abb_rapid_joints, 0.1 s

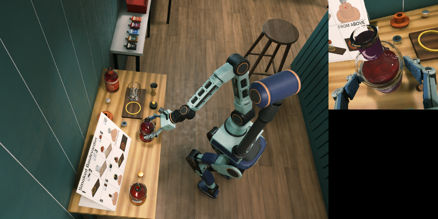R joints 8 22 71 126 80 -28 98, 397 432 941, 55 50 -67, 67 -74 0, 102. Torso joints 225. Base. Camera -99 1011 2330, 31 -45 -84, -75 -65 7
MoveAbsJ [7.8,21.8,70.8,125.6,80.2,-28.3,97.6], vmax, fine, tool0;
g_MoveTo 102.0;
Set_torso [224.9];
Set_base [0.0,0.0,0.0];

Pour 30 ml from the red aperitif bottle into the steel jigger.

MoveAbsJ [7.9,21.8,70.8,125.6,80.3,-28.2,97.5], vmax, fine, tool0;
g_MoveTo 68.2;
